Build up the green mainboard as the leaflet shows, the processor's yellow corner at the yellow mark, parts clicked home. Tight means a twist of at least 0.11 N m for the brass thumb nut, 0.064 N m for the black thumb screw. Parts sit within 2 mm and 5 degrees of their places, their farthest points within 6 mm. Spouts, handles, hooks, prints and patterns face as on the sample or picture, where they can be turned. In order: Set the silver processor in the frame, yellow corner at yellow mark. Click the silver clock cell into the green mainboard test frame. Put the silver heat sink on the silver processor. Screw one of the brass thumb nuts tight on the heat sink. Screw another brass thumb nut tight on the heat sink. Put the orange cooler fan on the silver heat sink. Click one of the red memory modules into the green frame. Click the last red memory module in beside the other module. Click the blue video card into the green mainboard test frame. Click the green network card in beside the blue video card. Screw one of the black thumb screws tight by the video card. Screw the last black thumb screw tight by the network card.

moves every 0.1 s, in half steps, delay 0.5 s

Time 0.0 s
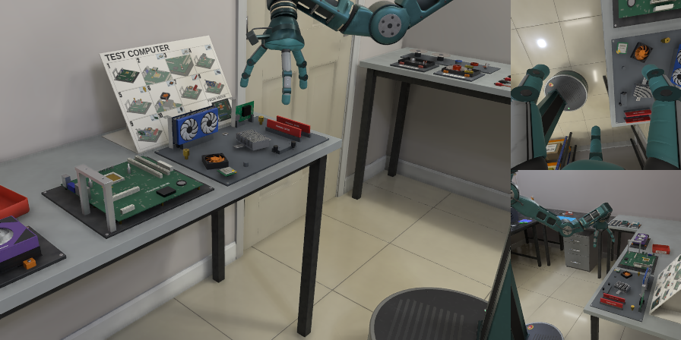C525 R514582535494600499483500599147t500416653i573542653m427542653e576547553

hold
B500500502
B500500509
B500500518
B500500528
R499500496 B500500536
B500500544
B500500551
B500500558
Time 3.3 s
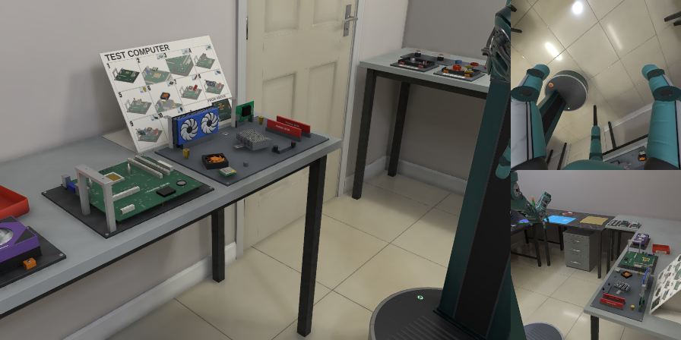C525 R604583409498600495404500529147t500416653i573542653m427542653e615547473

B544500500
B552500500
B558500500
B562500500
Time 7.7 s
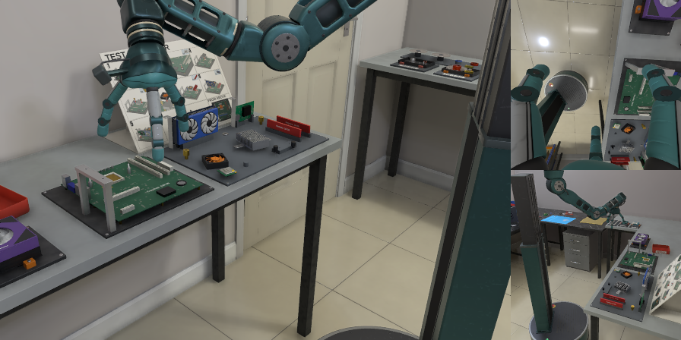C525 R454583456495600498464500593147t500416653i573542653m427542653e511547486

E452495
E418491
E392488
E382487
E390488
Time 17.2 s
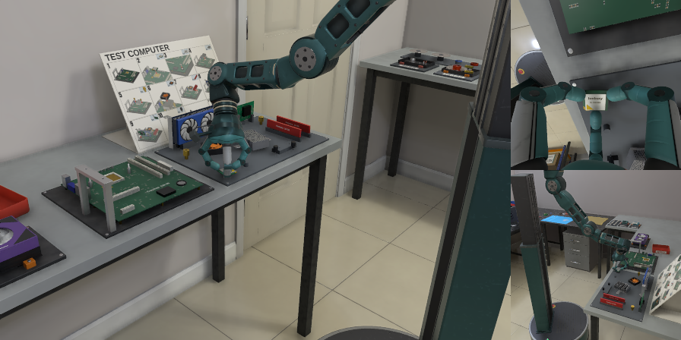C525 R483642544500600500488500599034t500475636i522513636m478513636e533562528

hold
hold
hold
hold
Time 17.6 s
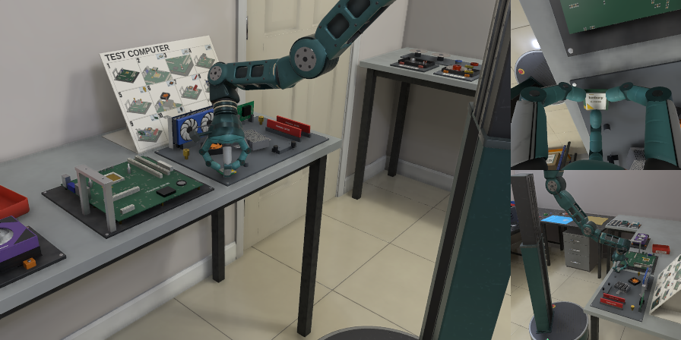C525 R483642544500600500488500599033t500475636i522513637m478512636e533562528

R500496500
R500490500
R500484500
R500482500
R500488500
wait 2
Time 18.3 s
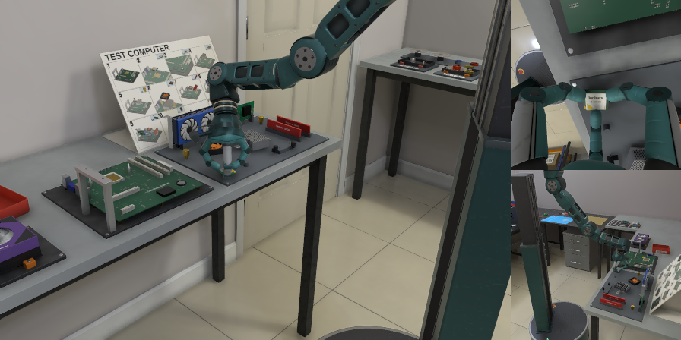C525 R483642544500600500488500599033t500475636i522513637m478512636e533562528

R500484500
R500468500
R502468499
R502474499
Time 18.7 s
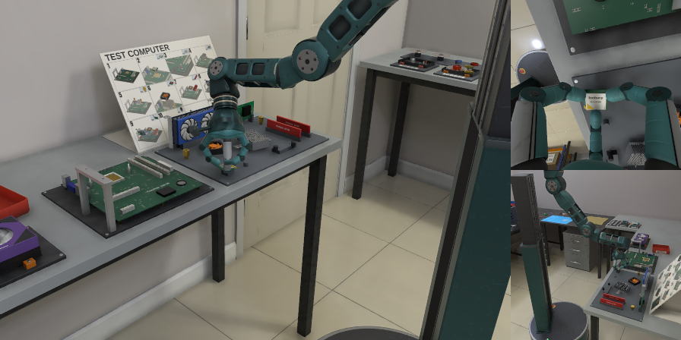C525 R483639544500600500488500599033t500475636i522513637m478512636e534563527

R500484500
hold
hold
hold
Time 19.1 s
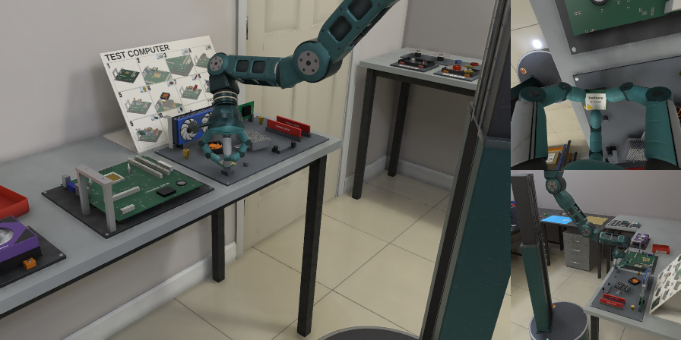C525 R483636544500600500488500599033t500475636i522513637m478512636e535564527

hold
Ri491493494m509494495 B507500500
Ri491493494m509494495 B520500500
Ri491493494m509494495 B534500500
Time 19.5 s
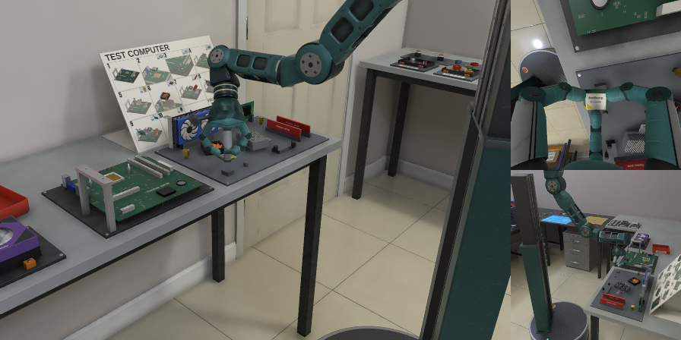C525 R483632544500600500488500599033t500475636i522513637m478512636e536564526

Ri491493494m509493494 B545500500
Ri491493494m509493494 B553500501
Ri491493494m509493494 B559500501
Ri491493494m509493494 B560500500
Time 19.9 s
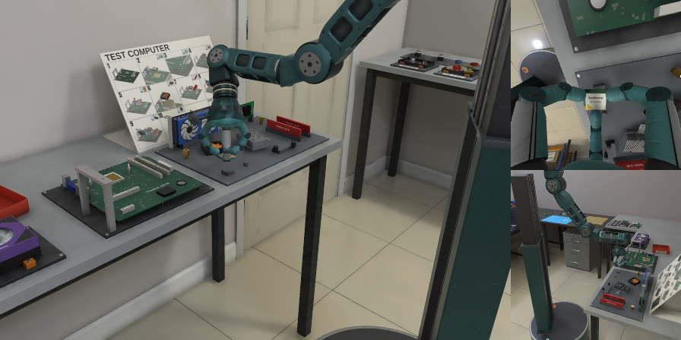C525 R482631545499600500488500599033t500475636i522513637m478512637e535564527

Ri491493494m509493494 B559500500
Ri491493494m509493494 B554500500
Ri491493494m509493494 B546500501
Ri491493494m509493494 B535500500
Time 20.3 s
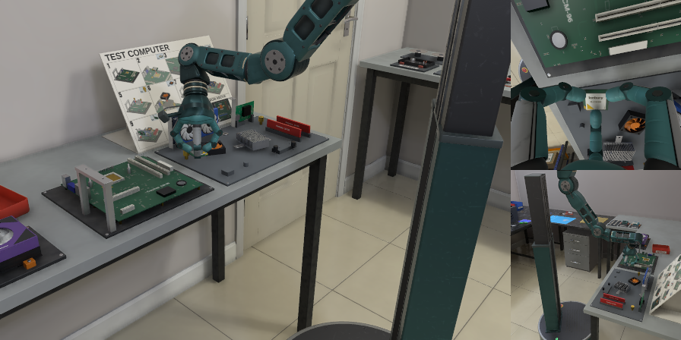C525 R461632550500600500488500599033t500475636i522513637m478512637e517564531

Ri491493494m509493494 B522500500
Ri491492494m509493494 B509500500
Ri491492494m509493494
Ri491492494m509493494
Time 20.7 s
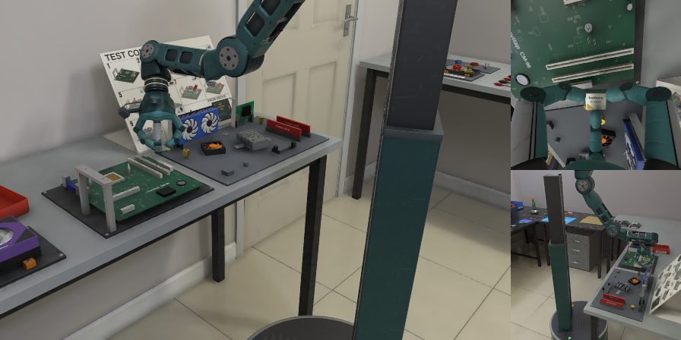C525 R436632556500600500488500599033t500475636i522513637m478512637e492564538

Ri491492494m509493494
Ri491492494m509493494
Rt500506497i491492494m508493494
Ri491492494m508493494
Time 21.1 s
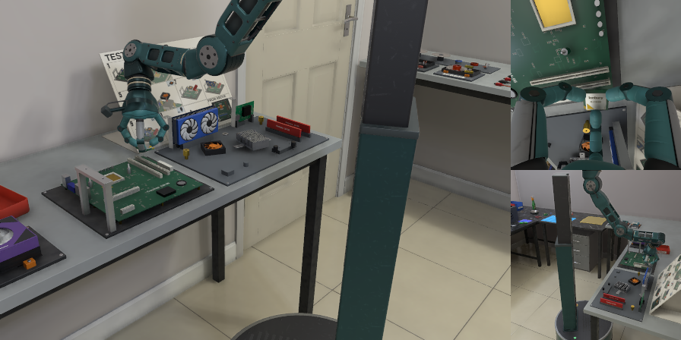C525 R428632558500600500488500599033t500475636i522513637m478512637e481564540

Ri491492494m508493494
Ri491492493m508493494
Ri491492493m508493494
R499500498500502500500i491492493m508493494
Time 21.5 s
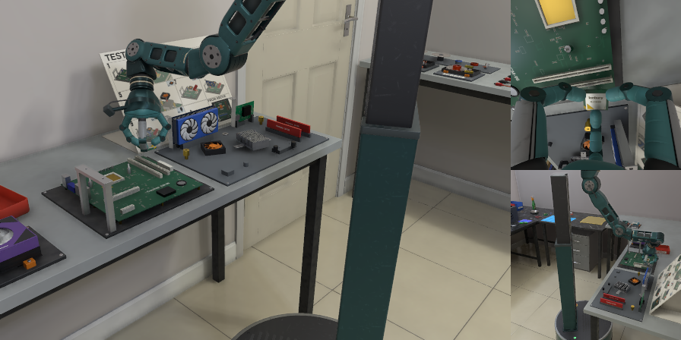C525 R429632558500600500488500599033t500475636i522513637m478512637e482564540

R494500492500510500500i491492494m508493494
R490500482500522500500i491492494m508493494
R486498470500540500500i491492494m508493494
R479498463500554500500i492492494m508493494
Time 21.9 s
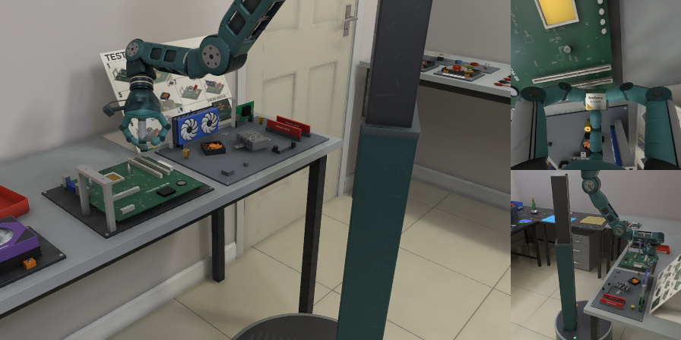C525 R429632558500600500488500599033t500475636i522513637m478512636e482564540

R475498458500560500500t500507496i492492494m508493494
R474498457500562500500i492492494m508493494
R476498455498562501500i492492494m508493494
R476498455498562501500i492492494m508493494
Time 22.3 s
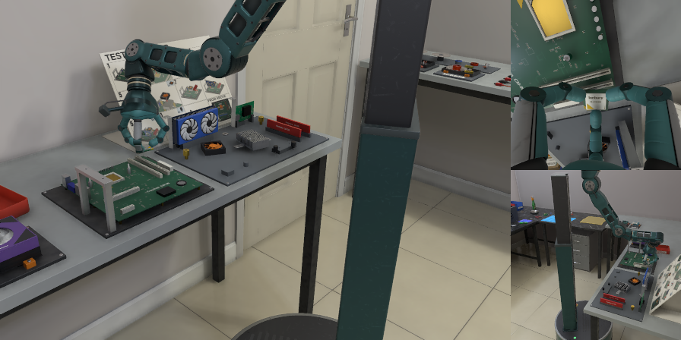C525 R427632555500600500500500600033t500475636i522513637m478512636e482565539

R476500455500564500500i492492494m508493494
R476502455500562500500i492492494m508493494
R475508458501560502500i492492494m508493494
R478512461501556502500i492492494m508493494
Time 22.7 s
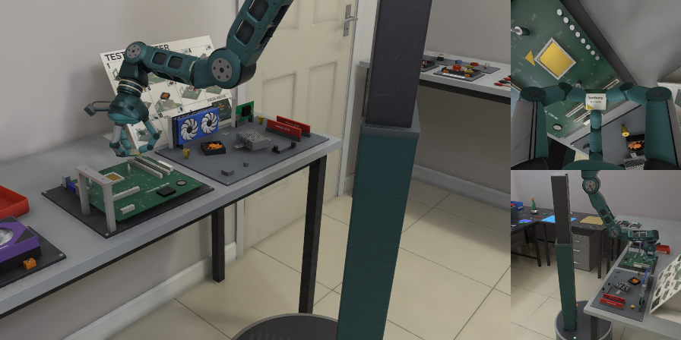C525 R422631546501600500545500590033t500475636i522513636m478512636e487570532

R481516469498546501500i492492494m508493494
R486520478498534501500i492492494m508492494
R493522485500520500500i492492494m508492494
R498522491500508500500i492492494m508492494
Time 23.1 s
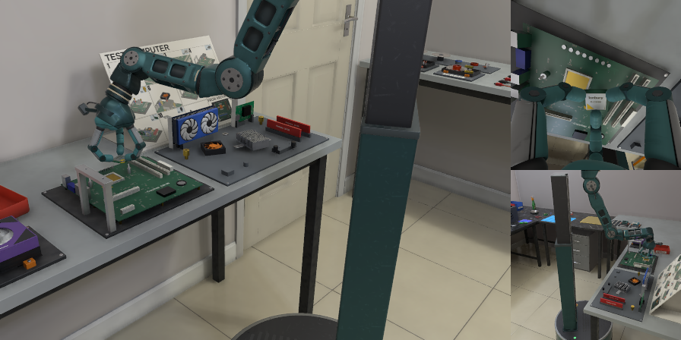C525 R416632536501600500581500559033t500475636i522513636m478512636e492573525

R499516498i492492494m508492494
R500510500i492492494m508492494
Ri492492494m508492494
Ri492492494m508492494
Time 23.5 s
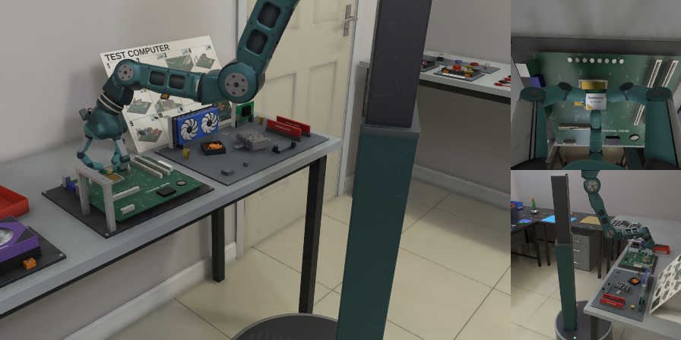C525 R412636530500600500595500531033t500475636i522513636m478512636e493574521

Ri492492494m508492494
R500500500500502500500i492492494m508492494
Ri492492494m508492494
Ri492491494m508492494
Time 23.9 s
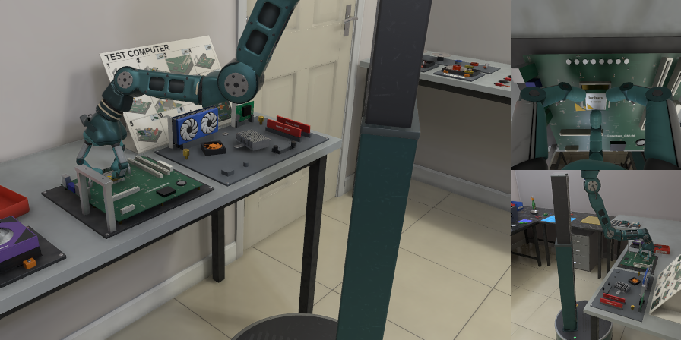C525 R412639529500600500596500530033t500475636i522513636m478512637e493574520

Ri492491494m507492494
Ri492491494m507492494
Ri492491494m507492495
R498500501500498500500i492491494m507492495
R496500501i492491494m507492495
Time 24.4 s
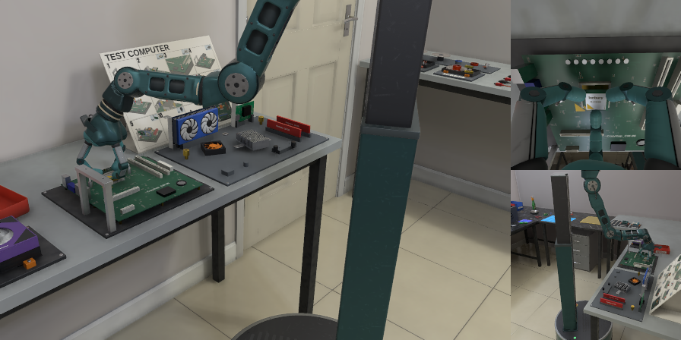C525 R412639529500600500596500529033t500475636i522513637m478512636e493574520

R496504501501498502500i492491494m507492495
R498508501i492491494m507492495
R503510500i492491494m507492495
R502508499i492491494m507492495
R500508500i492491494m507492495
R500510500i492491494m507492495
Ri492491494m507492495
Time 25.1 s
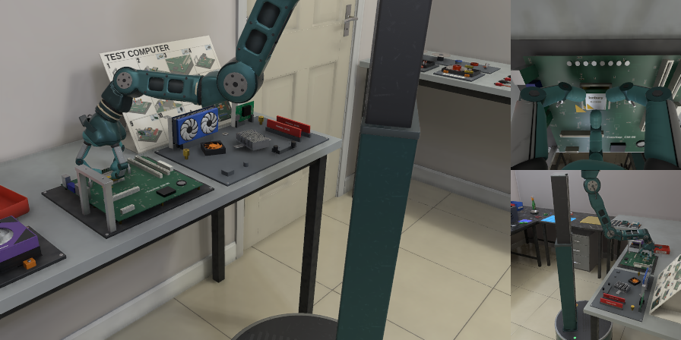C525 R411639530500600500595500530033t500475636i522513637m478512636e492574520

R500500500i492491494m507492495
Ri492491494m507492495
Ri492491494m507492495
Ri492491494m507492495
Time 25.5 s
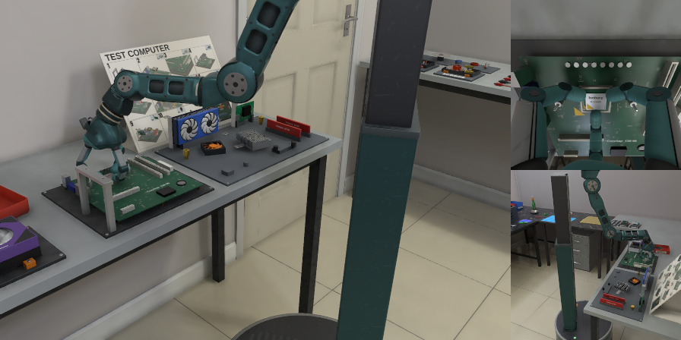C525 R411641530499600500595501530033t500475636i522513636m478512636e492574520

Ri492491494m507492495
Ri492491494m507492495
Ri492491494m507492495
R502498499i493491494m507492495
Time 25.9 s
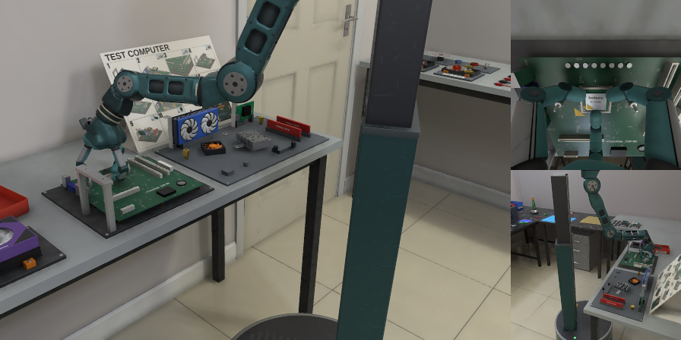C525 R411641530499600500595500530033t500475636i522513636m478513636e492574520

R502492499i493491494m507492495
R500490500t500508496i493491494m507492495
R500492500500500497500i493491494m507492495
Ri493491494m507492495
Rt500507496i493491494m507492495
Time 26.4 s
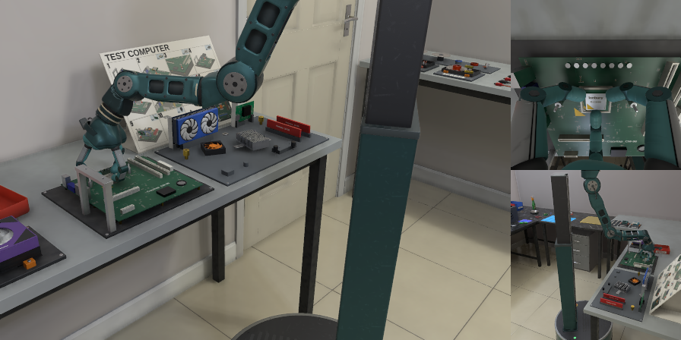C525 R411641530499600500595500530033t500475636i522513636m478512636e492574520

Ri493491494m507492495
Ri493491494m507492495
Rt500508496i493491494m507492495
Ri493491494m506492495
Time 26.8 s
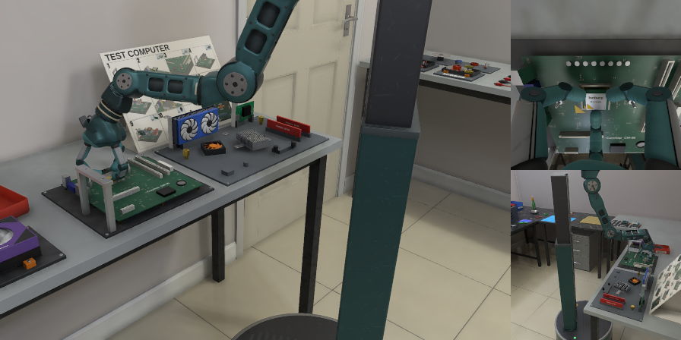C525 R411639530501600500595499530033t500475636i522513636m478512636e492574520

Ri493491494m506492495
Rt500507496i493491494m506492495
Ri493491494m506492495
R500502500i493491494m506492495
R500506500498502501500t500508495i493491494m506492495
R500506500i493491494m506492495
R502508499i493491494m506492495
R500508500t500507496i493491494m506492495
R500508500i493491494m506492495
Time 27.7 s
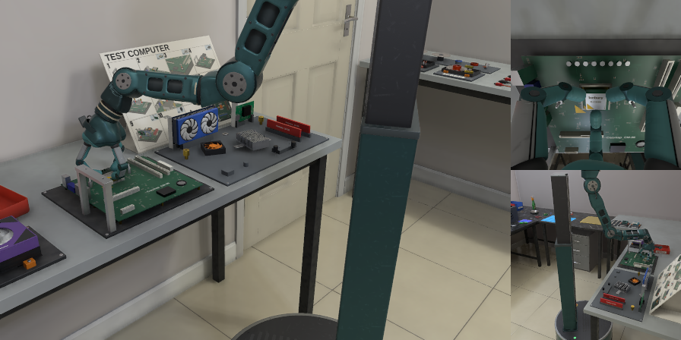C525 R411639530501600500595499530033t500475637i522513636m478512636e492574520

R502506499i493491494m506492495
Rt500506497i493491495m506492496
Ri493491495m506492496
Rt500507496i493491494m506492495
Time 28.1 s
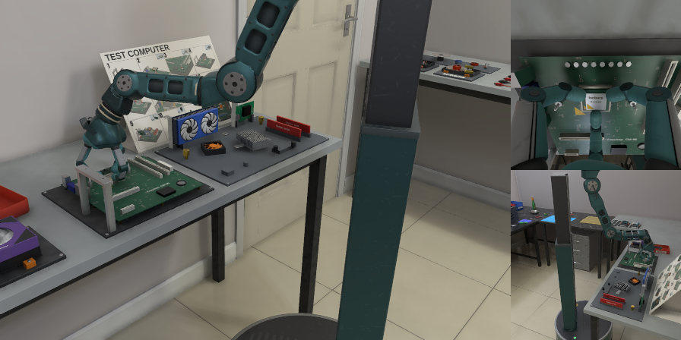C525 R411641530500600500596500529033t500475636i522513636m478512636e492574520

R500500500500500500500i493491494m506492495
Ri493491494m506492495
Ri493491494m506492495
Ri493491494m506492495
Ri493491494m506492495
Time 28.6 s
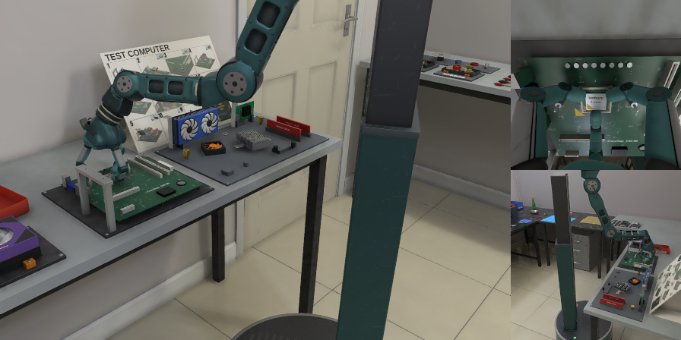C525 R411641530500600500596500529033t500475636i522513636m478513636e492574521

Rt500504498i496495497m503495498
Rt500501500i500499500m500499500
Rt500499500i501500500m499500500
Rt500498500i502501500m498501500
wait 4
R502496499
R503488500
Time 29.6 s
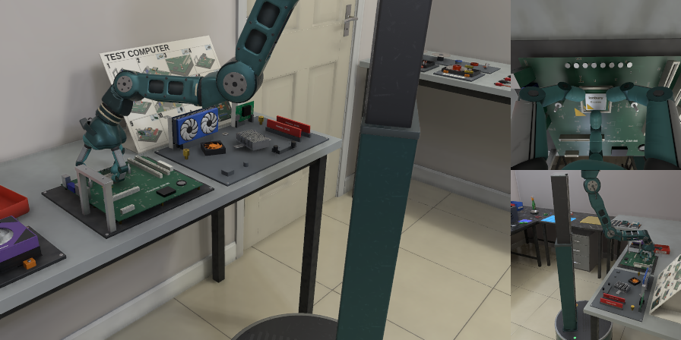C525 R411641530500600500596500529036t500473636i523513636m477513636e492574520

R500482500
R500480500
R500486500
R500494500
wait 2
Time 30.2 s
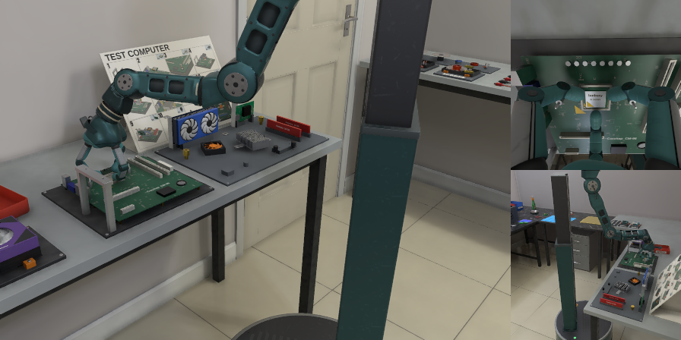C525 R412639530500600500596500529037t500473636i524514636m477514636e493574520

hold
hold
R500480500t500506500i496498500m504498500
R504460505501500502500t500511500i491495500m509495500
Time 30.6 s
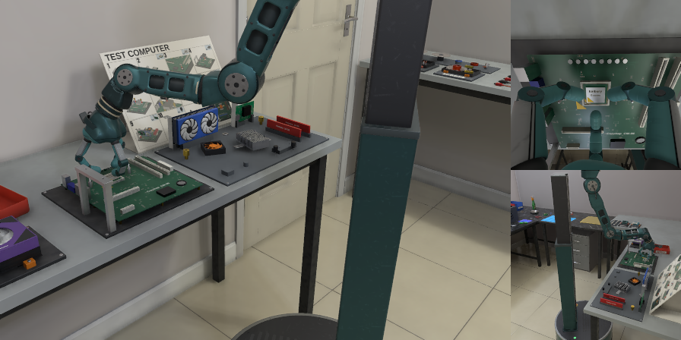C525 R412637529500600500596500529037t500473636i524514636m477514636e493574520

R519450523505508512500t500512500i490494500m510494500
R539452546509518526500t500510500i490494500m510494500
R559468568512528537500t500499499i498499498m502499498
R570484580515532542500t500498500i499499500m501499500
R572490583516534541500t500499500
R572494586518536537500t500503499i496498499m504498499
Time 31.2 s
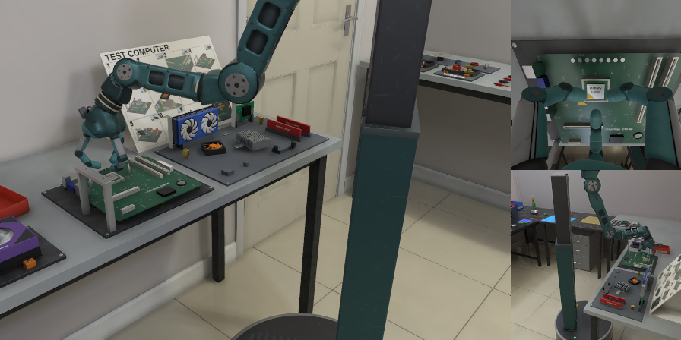C525 R412633530499600500596501529029t500478636i520512636m480512637e494574520

R569494586517534533500t500502500i499499500m501499500
R569494586515534527500
R569494586512534521500t500503499i497498498m503498498
R569494586510532515500t500499500i500500501m500500501
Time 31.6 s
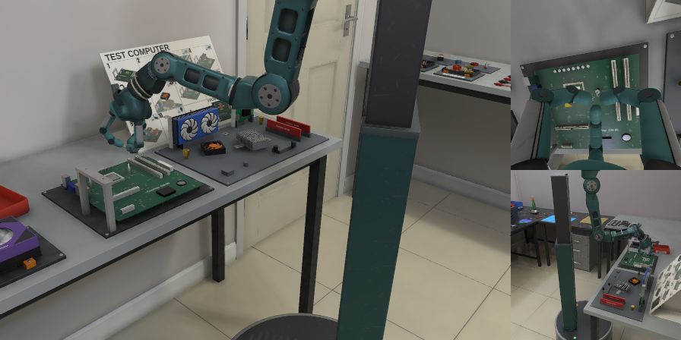C525 R422625543475596511596524512015t500483636i513508635m487508636e515580516

R568494587507532512500t500502499i497498498m503498498
R568494587503532510500t500501501i500500501m499500501
R566494585498530507500t500502500i498499499m502499499
R566492585493528504500t500503498i496497497m505497497
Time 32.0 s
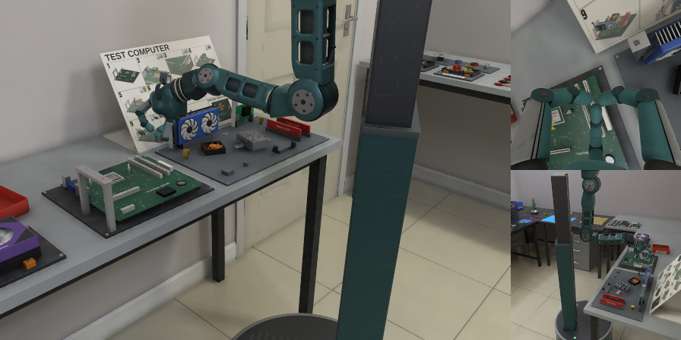C525 R437623563457585530588547492011t500486636i512507636m489507636e532579507

R566490588487528500500t500500501i501501501m499501501
R566490588480530498500
R563492588475530498500
R563496585470528499500
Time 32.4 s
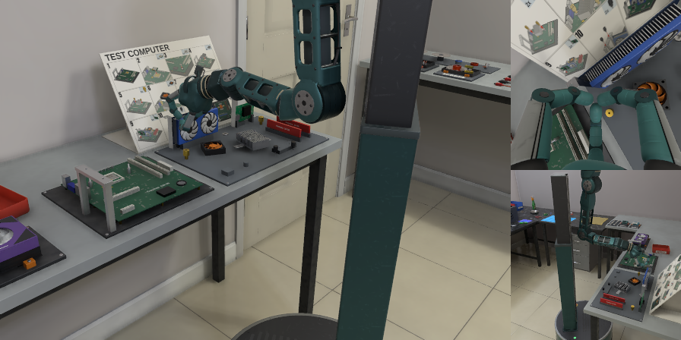C525 R452621582457579544578557474006t500487635i510506635m490506635e533579502

R555518572473524499500
R541546552479518500500
R520564527489510499500
R506568508
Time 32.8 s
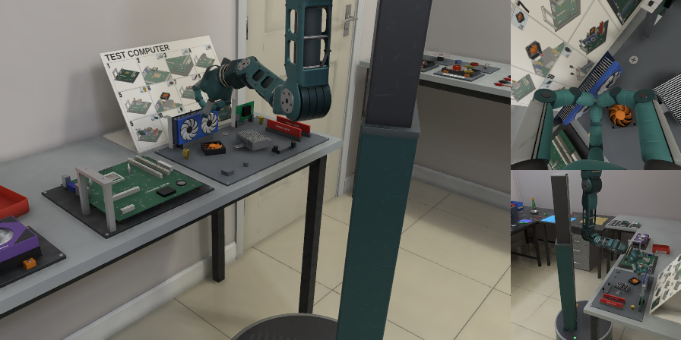C525 R467619601465583544570554453005t500488636i509505635m491505635e526580507

R502554499
R499536498
R498526501
R500520500
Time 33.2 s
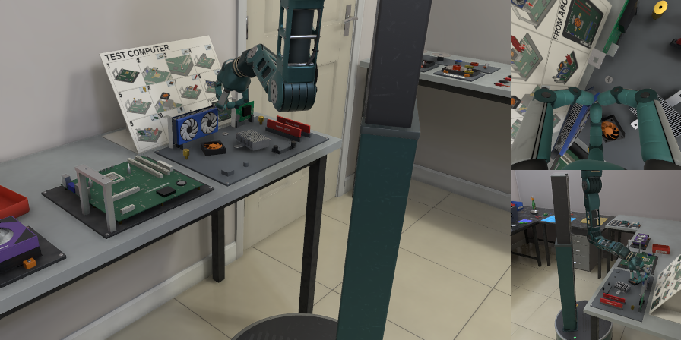C525 R479624616472590532559543432008t500488637i511506636m489506636e521580521

R500510500
hold
hold
hold
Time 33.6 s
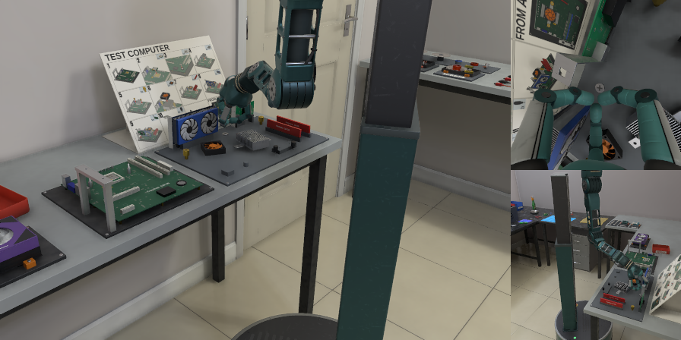C525 R480635617473591532558541430008t500488637i511506636m489506636e521579524

hold
R498508501t500505499i496498500m504498500
R497516505
R494522508t500505500i496498500m504498500
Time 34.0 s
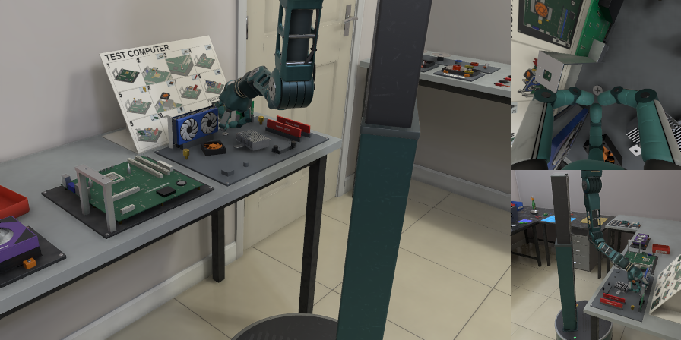C525 R480638618473591532558542430008t500488637i511506636m489506636e521579524

R494524508t500504500i496498500m504498500
R495520507t500501499i498499499m502499499
R495514504t500502498i496498497m504498497
R497510503t500503498
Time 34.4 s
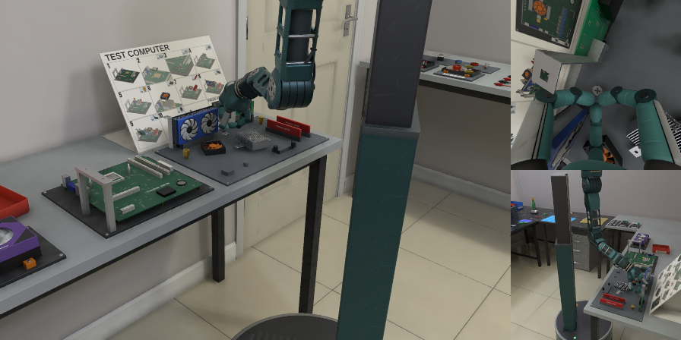C525 R479639618473591532558541430004t500490636i509505636m491505636e521579524

R500504500499500498500
R505504496493500495500
R509504495489498493500i496498498
R512504493488498492500
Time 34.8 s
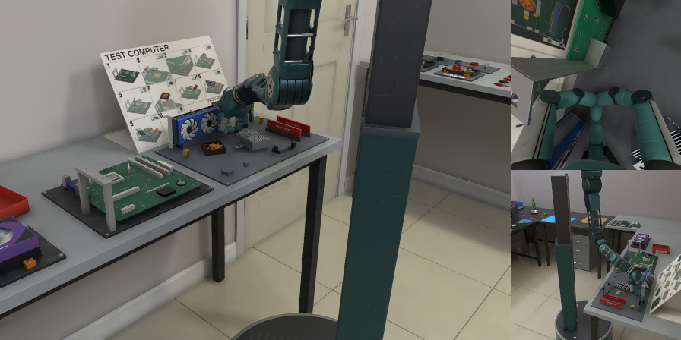C525 R478644619473591532558541430000t500492637i508504637m492504637e520579527

R515502490487500490500
R515500490487502490500
R515500487485500489500
R515500487483500486500
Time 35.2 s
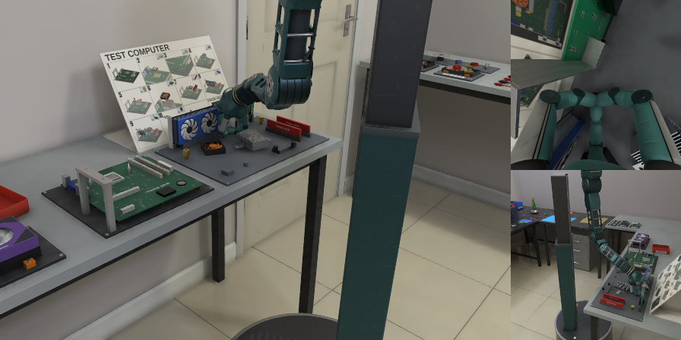C525 R479645619475592529559538429000t500493637i507504637m492504637e519579529

R517500489482502481500
R515500490480502480500
R512500493482502481500
R507494496
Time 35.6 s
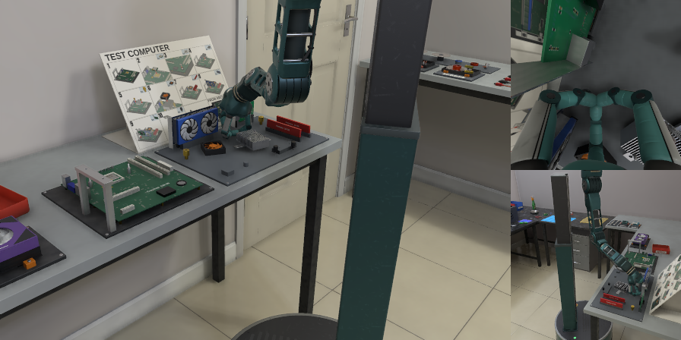C525 R482645617482596519562527426000t500493637i507504637m492504637e519578530

R502492499497500497500
R502494499
hold
hold
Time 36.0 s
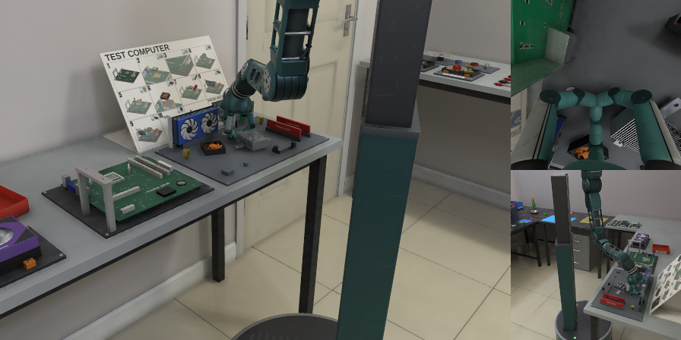C525 R486646614495600505563507423000t500493637i507504637m492504637e518577533

hold
R498490501497500500500t500501498i498499498m503498498
R500482500496500498500t500495499i503502499m498501499
R500478500497500497500t500489500i508505500m492505500
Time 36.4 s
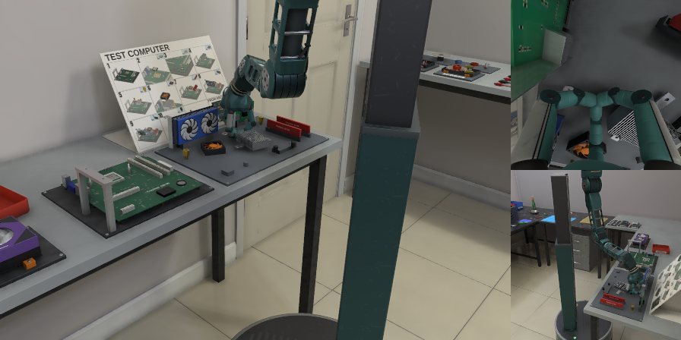C525 R487644613498600503563503423000t500493637i507504637m492504637e517577535

R499482498497500497500t500488500i510506500m490506500
R498486501
R500492500
R500496500
R500498500
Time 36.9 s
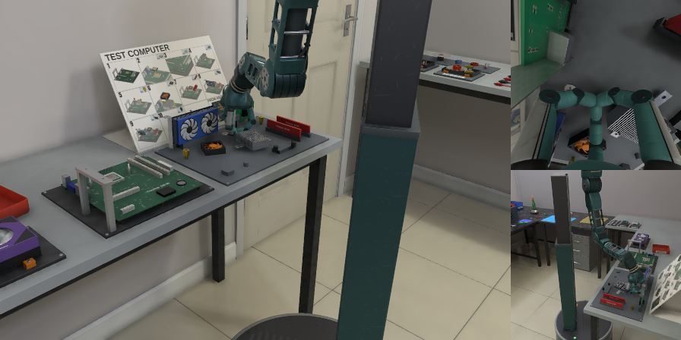C525 R487642613499600501563502423001t500491636i508504636m492504636e517577536

hold
hold
hold
R494500502506498508500t500506500i496498500m504497500
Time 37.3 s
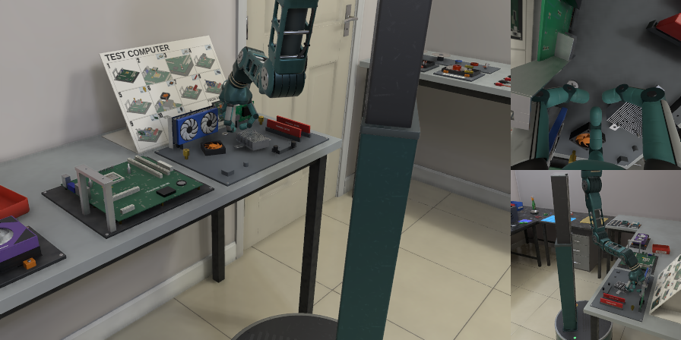C525 R487639613500600500563500423023t500480636i517510636m483510636e516577536

R488502507514496514500
R485504510521496519500i496498500
R484506508526496522500t500504500i496497500m504497500
R485506510528496524500t500504500i496498500m504497500
R485508510528494524500t500504500i496497500m504497500
